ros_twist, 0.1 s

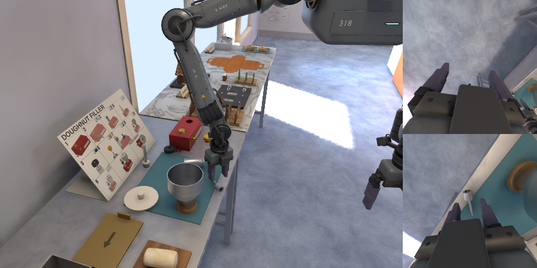R 145 -430 73, 0 0 -100, 51 -86 0, 48. L 463 -5 270, 0 0 -100, 0 -100 0, 94. Base. Camera 1027 -455 827, -84 -4 -54, -5 100 0

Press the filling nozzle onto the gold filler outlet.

right_twist: {linear: {x: -0.015, y: 0.010, z: -0.091}, angular: {x: 0.00, y: 0.00, z: 0.00}}
right_gripper: {position: 0.048}
left_twist: {linear: {x: 0.000, y: 0.000, z: 0.000}, angular: {x: 0.00, y: 0.00, z: 0.00}}
left_gripper: {position: 0.094}
cmd_vel: {linear: {x: 0.000, y: 0.000}, angular: {z: 0.00}}
